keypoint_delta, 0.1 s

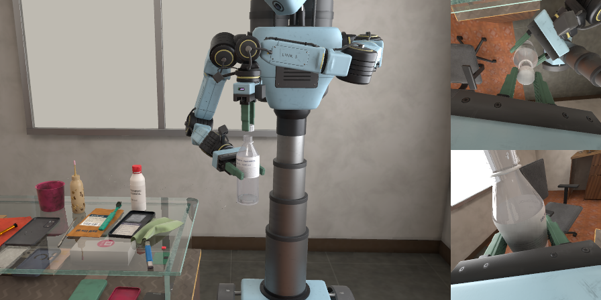R 73 370 1188, 53 19 -82, -84 1 -54, 63. L 64 236 1200, 1 100 0, 37 -1 93, 31. Camera 493, 0 25 97, 100 0 0

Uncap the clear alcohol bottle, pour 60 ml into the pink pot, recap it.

R500500500495500497504500503 L500518500498500495502500506
